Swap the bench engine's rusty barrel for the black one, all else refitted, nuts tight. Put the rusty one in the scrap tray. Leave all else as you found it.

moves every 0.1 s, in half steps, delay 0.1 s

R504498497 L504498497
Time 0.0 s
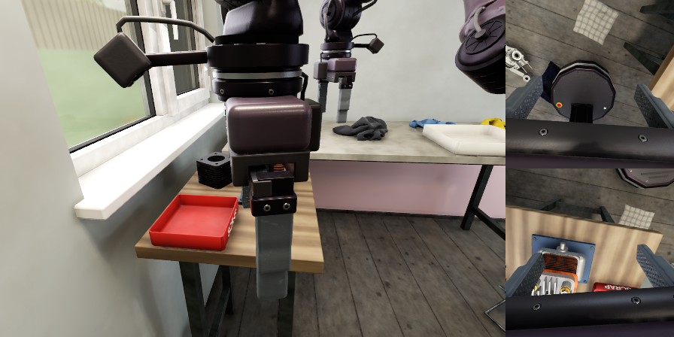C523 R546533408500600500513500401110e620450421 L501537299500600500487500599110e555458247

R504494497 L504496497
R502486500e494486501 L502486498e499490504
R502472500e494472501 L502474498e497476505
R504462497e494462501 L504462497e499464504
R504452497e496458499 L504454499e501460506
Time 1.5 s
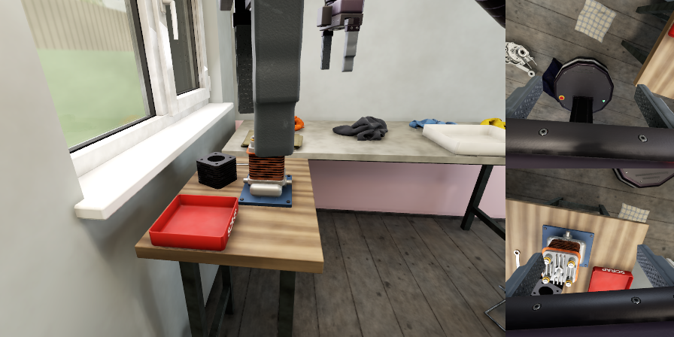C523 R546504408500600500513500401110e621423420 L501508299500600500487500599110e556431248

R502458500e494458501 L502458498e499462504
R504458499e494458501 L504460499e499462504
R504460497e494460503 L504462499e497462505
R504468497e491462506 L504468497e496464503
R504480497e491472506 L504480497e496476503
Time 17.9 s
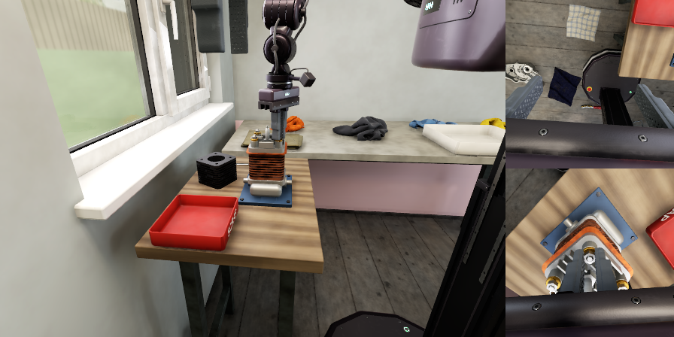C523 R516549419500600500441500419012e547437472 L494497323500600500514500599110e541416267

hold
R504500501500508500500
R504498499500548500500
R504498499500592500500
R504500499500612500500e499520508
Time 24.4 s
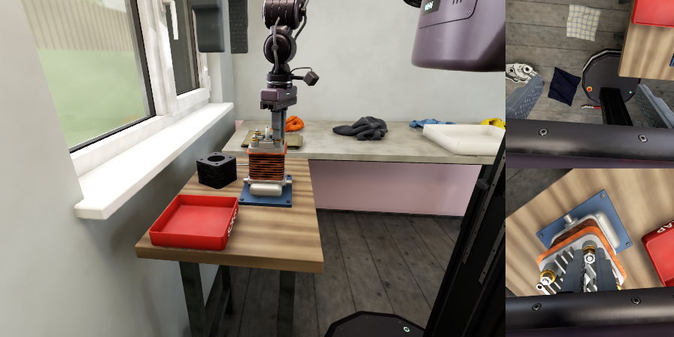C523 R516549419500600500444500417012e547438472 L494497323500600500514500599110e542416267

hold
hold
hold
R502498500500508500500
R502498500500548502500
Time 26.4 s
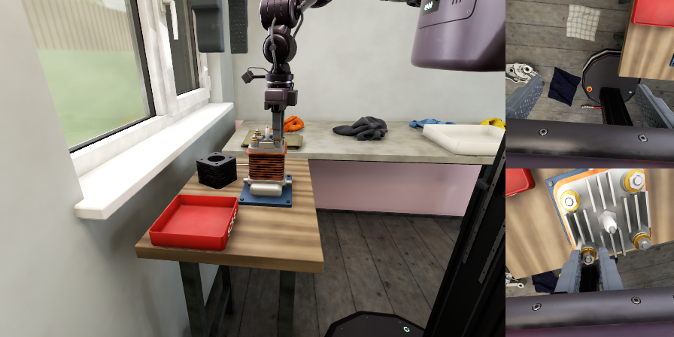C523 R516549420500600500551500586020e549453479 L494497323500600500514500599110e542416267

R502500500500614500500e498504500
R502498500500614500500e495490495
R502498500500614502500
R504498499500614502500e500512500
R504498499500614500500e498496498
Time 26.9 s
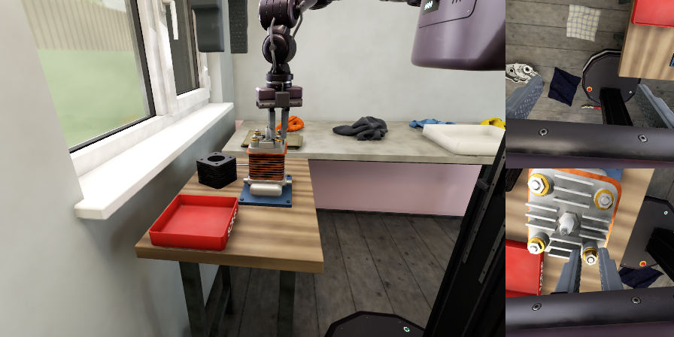C523 R516549419500600501600500495020e550454479 L494497323500600500514500599110e542416267

R502500500500614500500e495490497
R500498500500616500500
R502498500500606500480
R502500502500566500500
hold
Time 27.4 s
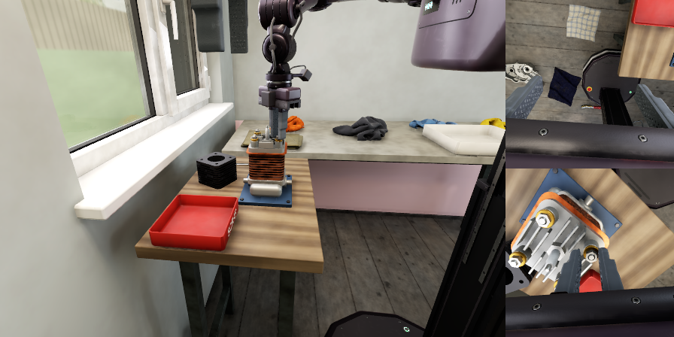C523 R516549419500600501548500412020e550455479 L494497323500600500514500599110e542416267

hold
hold
hold
R501498504500492502500e497492496
R501498504500452502500e497486496
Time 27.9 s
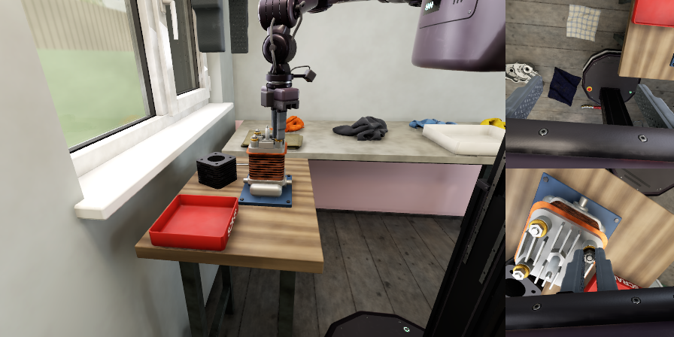C523 R516549419500600500545500411012e550455479 L494497323500600500514500599110e542416267

R501498504500408500500
R501498504502388500500
R501498504502384502500e495482495
R501498504500384502500
R501498504500384500500
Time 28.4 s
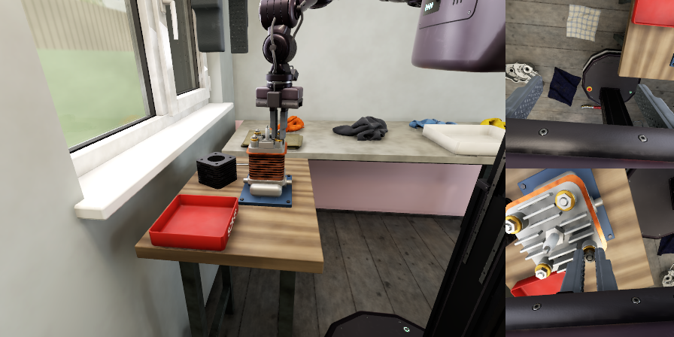C523 R516549419500600500598500479012e549451478 L494497323500600500514500599110e542416267

R501498504500384500500e494480491
R501498504500384502500
R501498504500384502500
R501498504502384502500e494480491
R499498504502384502500
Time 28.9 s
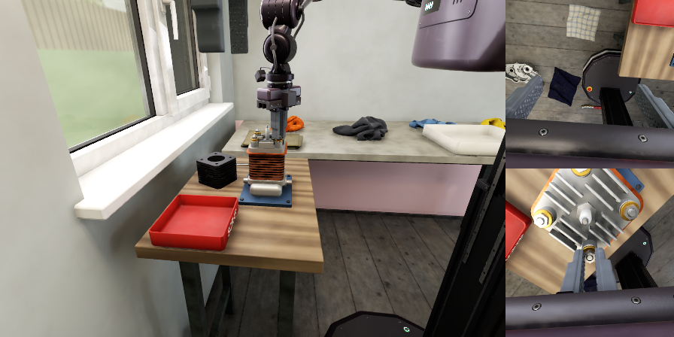C523 R516549419500600500565500576012e548446477 L494497323500600500514500599110e542416267

R499498504500382500500
R499498504500384500500e494480487
R499498504500384502500
R499498504500384502500
R499498504500384502500e497498494
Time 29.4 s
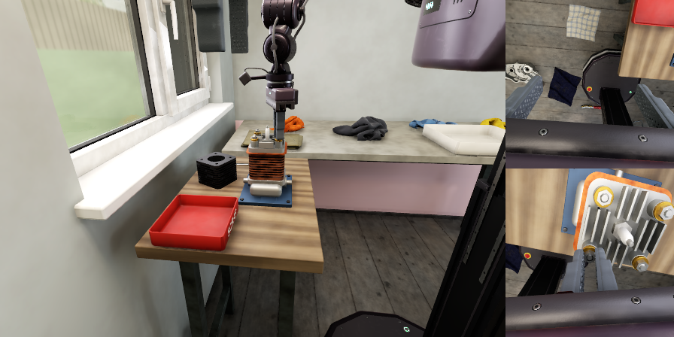C523 R516549419500600500462500592012e548441475 L494497323500600500514500599110e541416267

R501498504500384502500
R501498504500382502500
R501498504502382500500e498502500
R501498504502384500500
R500498502500384500500e498502500
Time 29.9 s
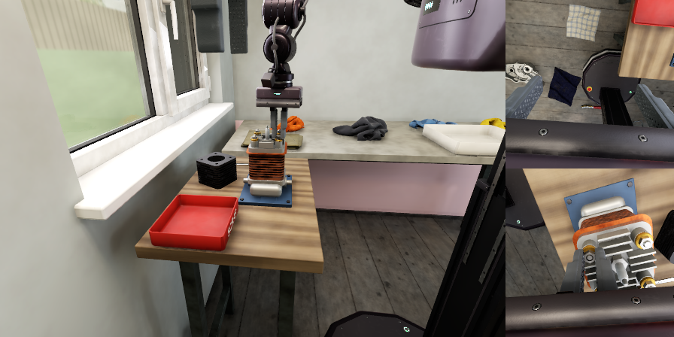C523 R516549419500600500400500508012e547441474 L494497323500600500514500599110e542416267

R500498502500384500500
R501498504500384500500
R501498504500392500510
R501498504500434502508
R501498504500476502500
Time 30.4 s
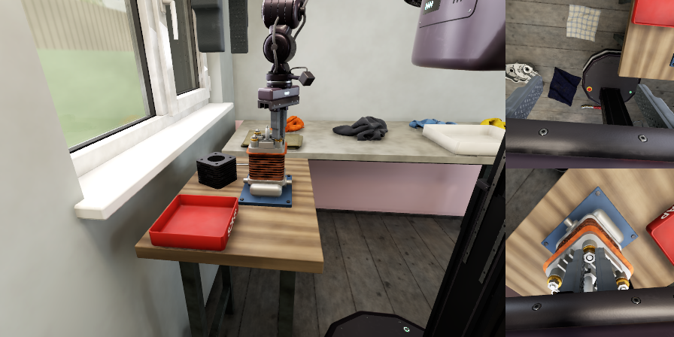C523 R516549419500600500441500419012e547438473 L494497323500600500514500599110e541416267

hold
hold
hold
R504498499500508500500
R504498497500550500500
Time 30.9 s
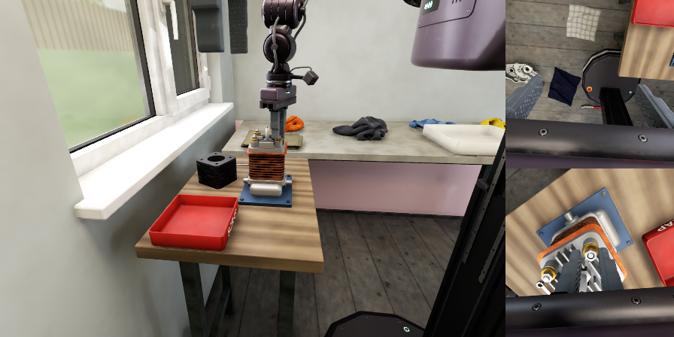C523 R516549420500600500444500417020e547438473 L494497323500600500514500599110e541416267

R502500498500592500500
R502500502500610500500
R502498502500614500500
R502498502500614500500
R502500500500614502500e501516506
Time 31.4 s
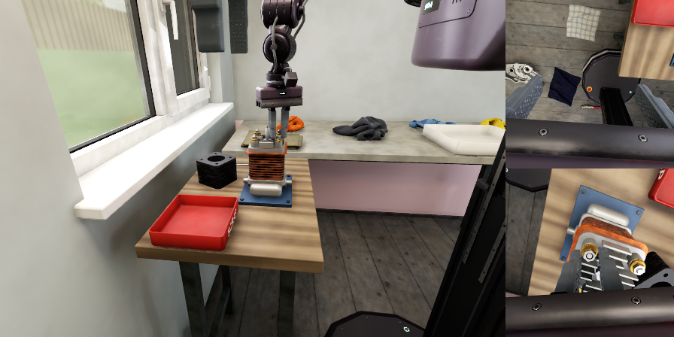C523 R516548420500600500400500493020e548444476 L494497323500600500514500599110e542416267

R502500500500614502500
R502498500500614500500
R502498500500614500500
R502500500500614500500e498514500
R502500500500614502500
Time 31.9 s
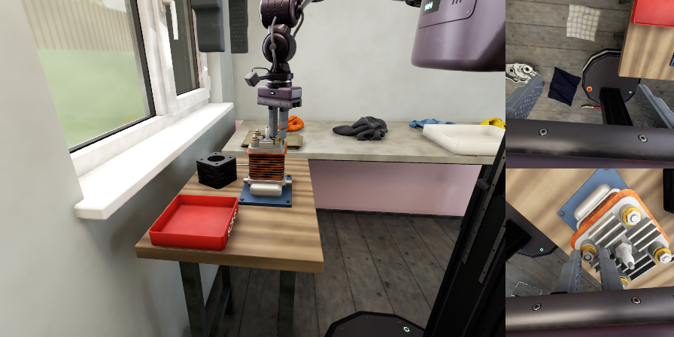C523 R516548419500600500447500585020e549449478 L494497323500600500514500599110e542416267

R502498500500614502500
R502498500500614502500
R504500501500614500500e501512504
R504500499498614500500
R502498500500616500500e498500498
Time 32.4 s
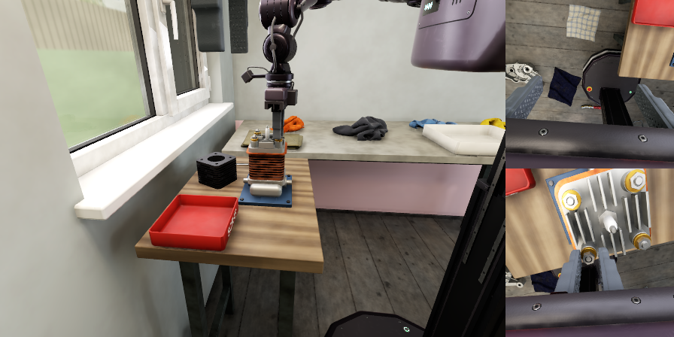C523 R516548420500600500551500586020e550453479 L494497323500600500514500599110e542416267

R502498502500616500500e495492493
R502498500500614502500
R502498500500614500500
R502500500500614500500e495496495
R502500500500614500500e495488495
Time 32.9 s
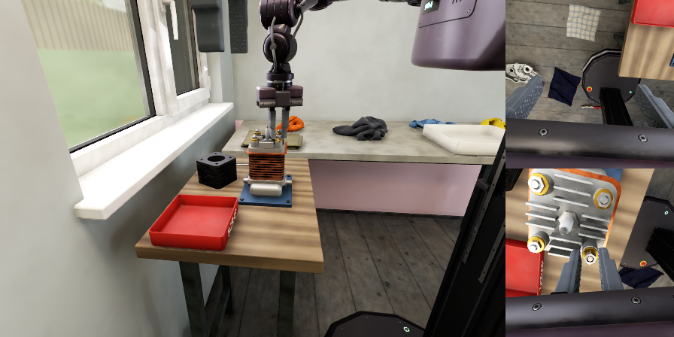C523 R516548420500600500600500494020e549453479 L494497323500600500514500599110e542416267

R502498500500614500500
R502498500500616500500e498504498
R502500502500606500480e498490498
R502498500500564502500
R504498497500524500500
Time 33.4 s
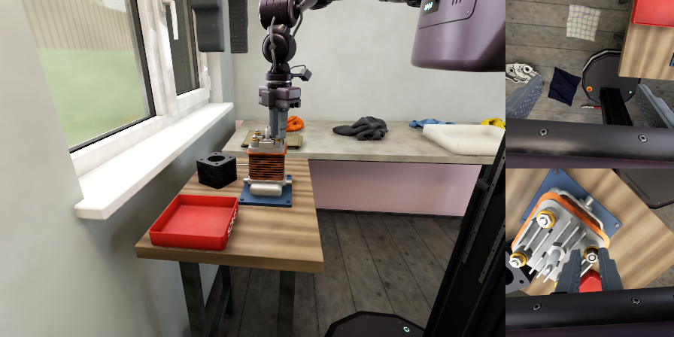C523 R516549420500600500548500412020e549452479 L494497323500600500514500599110e542416267

R504500499500504500500
hold
hold
hold
hold
R501500504500452500500
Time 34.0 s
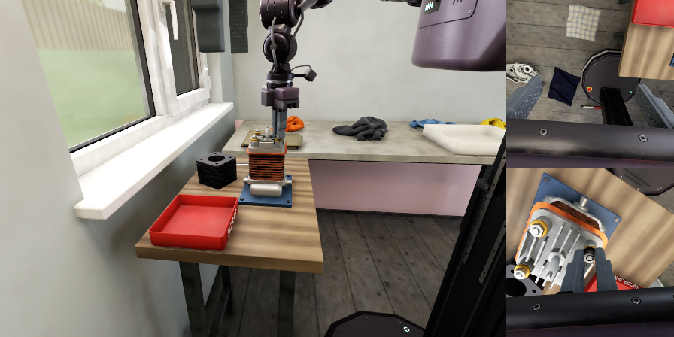C523 R516548419500600500544500410012e549452479 L494497323500600500514500599110e542416267

R501498504500402500500e497484496
R501498504500386500500
R501498504502384500500
R501498504502384502500e494482491
R501498504500384500500
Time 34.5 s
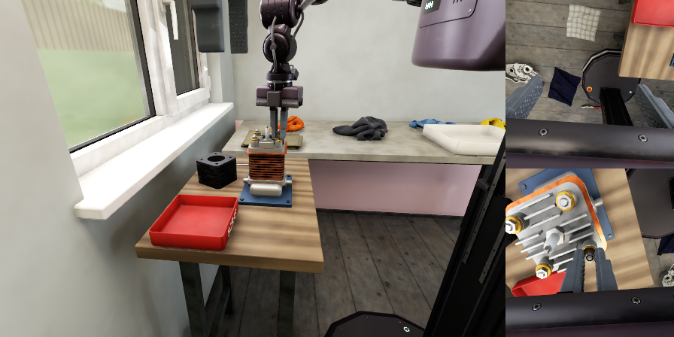C523 R516548419500600500599500490012e549448478 L494497323500600500514500599110e541416267

R501498504500384500500e494480489
R501498504500384502500
R501498504500384502500
R501498504502384500500e494480491
R501498504502384502500
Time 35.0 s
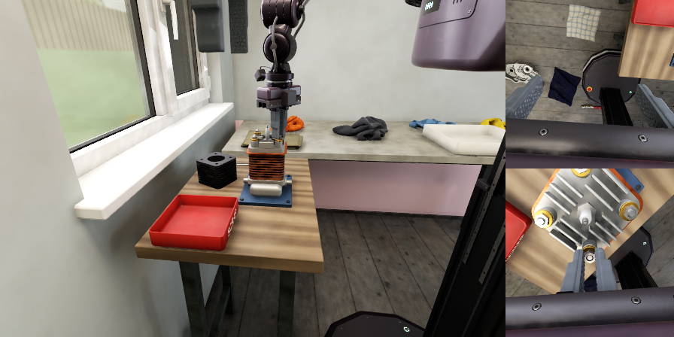C523 R516548419500600500555500583012e548443476 L494497323500600500514500599110e542416267

R501498504500384502500e496478486
R501498504500384500500e497492494
R501498504500384500500
R501498504500382500500
R501498504500382502500e500502500
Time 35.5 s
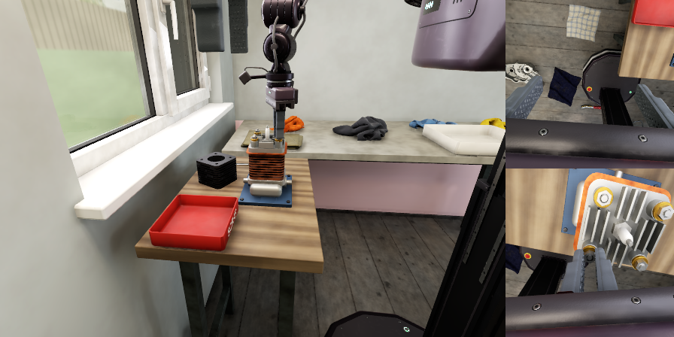C523 R516548419500600500462500592012e547440474 L494497323500600500514500599110e541416267

R501498504500384502500
R501498504502384500500e495500495
R501498504502384500500e498506502
R501498504500384500500
R501498504500384500500
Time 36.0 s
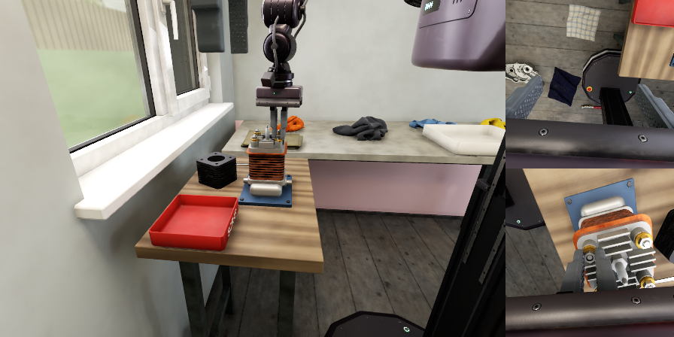C523 R516548419500600500400500508012e548441474 L494497323500600500514500599110e542416267

R501498504500384500500e498502498
R501498504500384500500
R501498504500392502510
R501498504500432502508
hold
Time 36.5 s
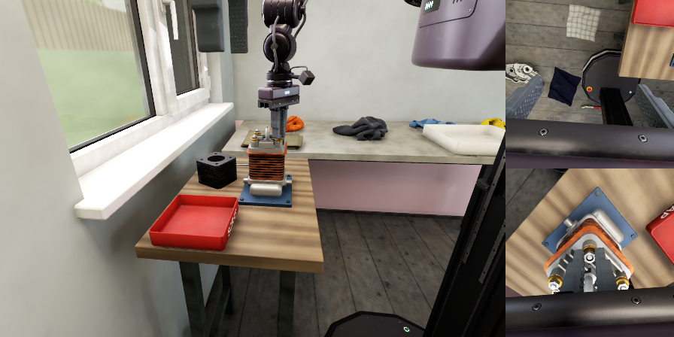C523 R516548419500600500440500420012e547439474 L494497323500600500514500599110e541416267

R501498504502496500500
hold
R502500502500498500500
R502500500500506500500
R504498499500548500500
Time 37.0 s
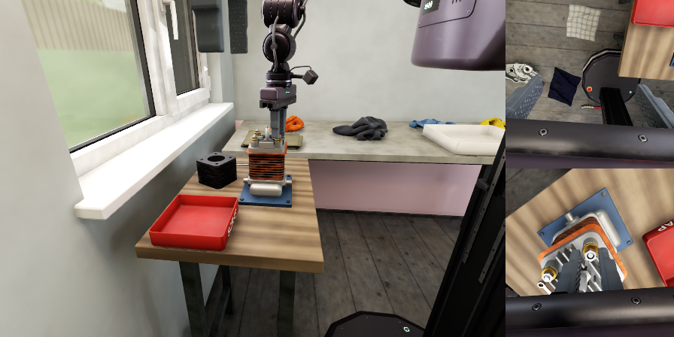C523 R516548420500600501443501418020e547439474 L494497323500600500514500599110e541416267

R504498499500592502500
R502500500500610502500
R502500500500614500500e501514508
R502498500498614500500
R502498500500614502500
